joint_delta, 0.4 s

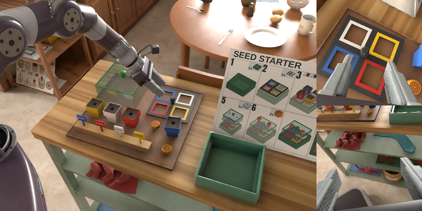R joints 53 48 13 130 65 55 -9, 289 -216 1024, 33 80 -50, 92 -40 -4, 94. L joints 38 56 33 54 -116 -39 -118, 564 420 944, 55 -29 -79, -46 -89 0, 50. Torso joints 833. Base. Camera 284 -286 1609, 25 66 -71, 92 -39 -4

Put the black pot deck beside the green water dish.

R499500500500500500500500 L480592462432499505522500 B500500500
